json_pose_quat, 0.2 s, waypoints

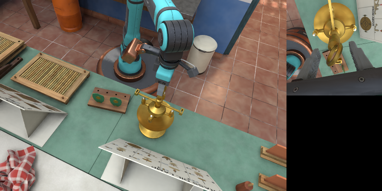R 633 351 324, 0 0 -100, 100 -2 0, 57. Camera 1095 395 890, -56 -14 -81, -34 94 8
{"arm": {"position": [0.633, 0.351, 0.324], "rotation": [0.002, -0.712, -0.702, 0.001], "gripper": 0.057}}

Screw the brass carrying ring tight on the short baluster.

{"arm": {"rotation": [0.001, -0.472, -0.882, 0.000]}}
